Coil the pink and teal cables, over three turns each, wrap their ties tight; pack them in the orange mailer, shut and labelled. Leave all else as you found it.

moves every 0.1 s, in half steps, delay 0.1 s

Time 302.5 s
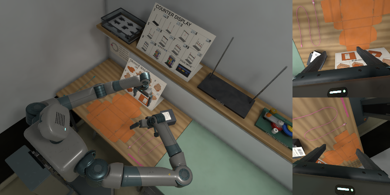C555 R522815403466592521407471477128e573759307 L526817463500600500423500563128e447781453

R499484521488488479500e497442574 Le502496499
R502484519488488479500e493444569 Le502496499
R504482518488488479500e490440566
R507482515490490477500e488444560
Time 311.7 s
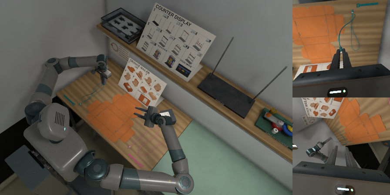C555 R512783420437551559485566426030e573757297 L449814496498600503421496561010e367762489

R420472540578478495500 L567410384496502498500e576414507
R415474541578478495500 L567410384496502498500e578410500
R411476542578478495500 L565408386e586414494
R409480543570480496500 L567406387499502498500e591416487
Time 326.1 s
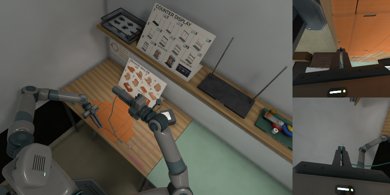C555 R482680388423501564497600494005e563731283 L450857417551568447563512576010e338781436

R529368472498500501500 L594506389498534474500e597558498
R528376473 L588506396497530477500
R518414481500502503500 L562504426498522484500
R507454489 L530502461
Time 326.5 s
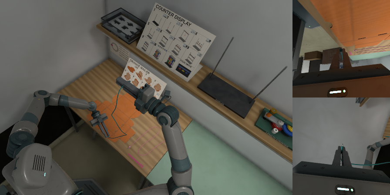C555 R487658383423502564497600493005e559717285 L466859399548559435579502561010e353791435

hold
R498496497500500500500
hold
hold
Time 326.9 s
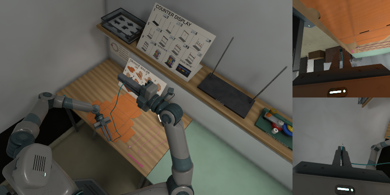C555 R489652382424501565495600493005e558714285 L470859394547557432582500557010e357794435

hold
hold
hold
hold
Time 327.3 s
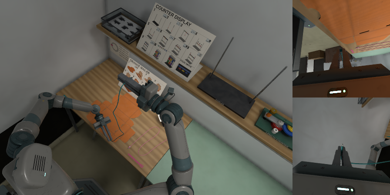C555 R489652382424502564496600492005e558714285 L470859394547557432582500557010e357794435

hold
hold
R499486498475500520500 L494514499
R500474497449502542500e492482506 L489526499
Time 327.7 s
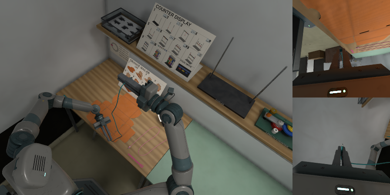C555 R489652382424502564496600492005e558714285 L470859394547557433582500557010e357794435

R499478496429502558500e495490509 L488526497
R498494497424502562500e500500503 L491512495
R496508498424502562500e502510503 L495500496
R498514497425502563500e504514502 L498496497
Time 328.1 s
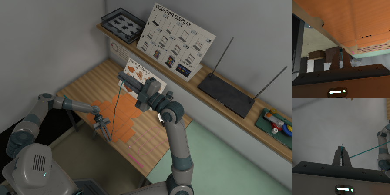C555 R489650382424502564468586460005e558712285 L468863394547557432582500557010e357796434

R498514497425502563500e504514502 L499496498
R498514497424502562500e504512499 L498494501
R496514498424500562500e503508498 L500496503
R496512498426500561500e503510500 L501496504
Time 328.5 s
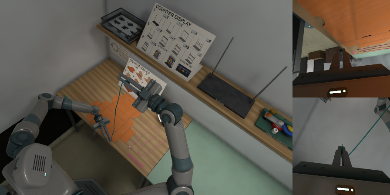C555 R489652382424502565442543431005e558714285 L468862394547557432582500557010e356795434

R496512498426502561500e503510500 L503498498
R499512498426502561500e504514505 L502498493
R499514498424502562500e504512499 L500498490
R498514497424502562500e504512499 L497496492
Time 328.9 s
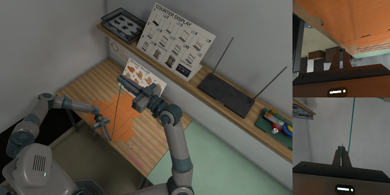C555 R488655383424502564436487424005e559715284 L469862394547557432582500557010e357795434

R496514498422502563500e503508498
R496512498424502565500e504514502 L497496500
R496512498428500567500e506526505 L498496501
R496510498433500567500e508532504 L501496504
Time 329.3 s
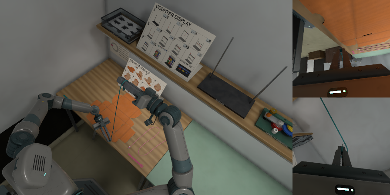C555 R488658383424502565451434444005e560717283 L468862393547557432582500557010e356795434

R497510500434498569500e509538505 L504494505
R499508498434496572500e509540505 L505492504
R498508497433494573500e510542503 L504486499
R498510497432492576510e508542504 L502482493
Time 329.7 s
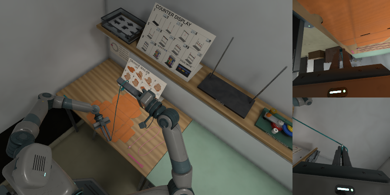C555 R488660383424496564486404477005e561722283 L469861394547557432582500557010e357794434

R496510498434490574505e507548509 L497476487
R496510498436488570512e506542508 L493472485
R496510498433488567500e505534506 L490466480
R496512498429486565532e504524499 L487462477
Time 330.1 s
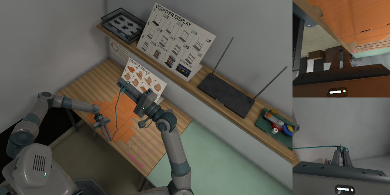C555 R488662383424487564530406516010e563729283 L469857393547557433582500557010e356793435

R496512498426486565500e502520503 L486458473
R495514496427484562540e503518500 L486458473
R492514493428484561538e501514504 L494466482
R488514484433482554500e503516498 L504478499
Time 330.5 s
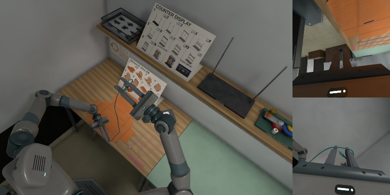C555 R488664383425484564558439554049e563732283 L467851389547557433582500557010e353789436

R465514451454480538500 L523490533
R444518415478478520500 L543494568
R431526382493476508500 L549490599e557496509
R434536366499472506500e511568471 L544482615
